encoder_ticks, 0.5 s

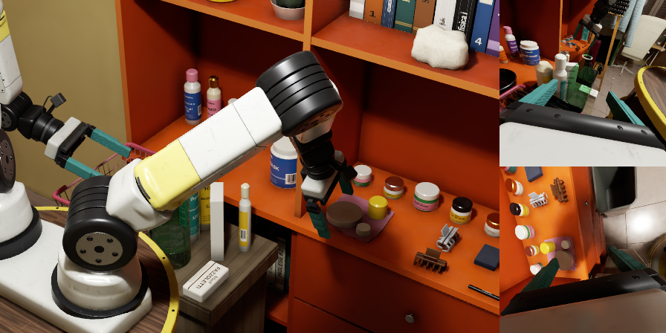R joints 54 42 47 117 -88 35 -38, 606 -325 864, 36 -11 -93, -93 -7 -35, 110. L joints 36 39 -4 133 64 65 4, 429 145 899, 25 -89 -37, -96 -27 0, 110. Camera -690 -947 1954, 69 45 -57, 55 -83 1
2664,2521,2585,3383,1045,2445,1610,110,2463,2496,2001,3556,2781,2787,2095,110

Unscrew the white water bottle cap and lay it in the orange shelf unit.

done
